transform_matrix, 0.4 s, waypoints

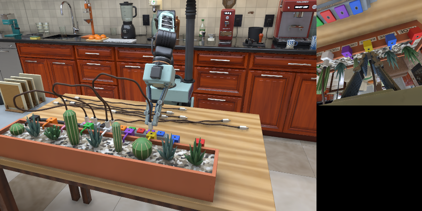R 762 153 145, 58 -2 -81, 2 100 -1, 12. Base. Camera 1403 370 508, -87 -26 -42, -28 96 -2
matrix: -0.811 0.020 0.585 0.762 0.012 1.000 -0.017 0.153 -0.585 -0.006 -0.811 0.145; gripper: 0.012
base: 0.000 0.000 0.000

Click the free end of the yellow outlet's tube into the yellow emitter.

matrix: -0.806 0.011 0.592 0.763 0.004 1.000 -0.013 0.154 -0.592 -0.008 -0.806 0.135; gripper: 0.000
